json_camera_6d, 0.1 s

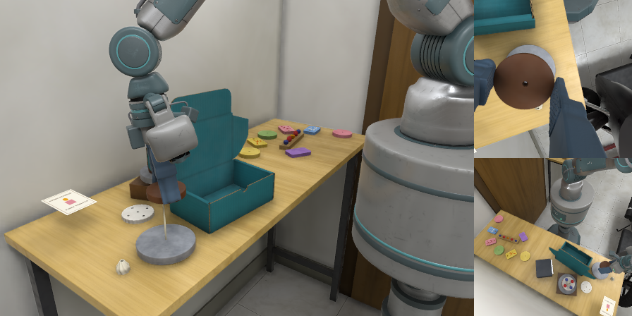R -119 66 648, 16 94 30, 37 23 -90, 72. Camera 434, 1 -93 -37
{"arm": {"position": [-0.119, 0.066, 0.648], "rotation": [0.917, -0.251, 0.309, 0.366, 0.226, -0.903], "gripper": 0.072}}

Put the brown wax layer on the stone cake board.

{"arm": {"position": [-0.125, 0.070, 0.643], "rotation": [0.918, -0.238, 0.316, 0.368, 0.219, -0.904], "gripper": 0.069}}
